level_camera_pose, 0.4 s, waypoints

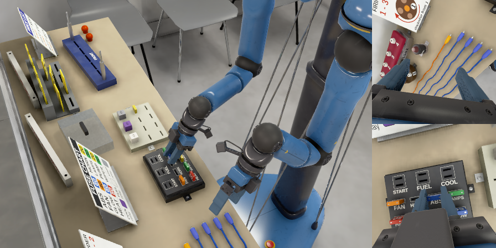R -40 1146 936, -44 87 -22, -44 0 90, 28. L 119 961 627, -41 87 -28, 58 49 65, 94. Base. Camera 1216, 1 72 69, 100 -1 0
R490787484456587478456500590028 L530740407459587472558549565094 B500500500

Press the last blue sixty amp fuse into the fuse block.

R490791484456587478456500590020
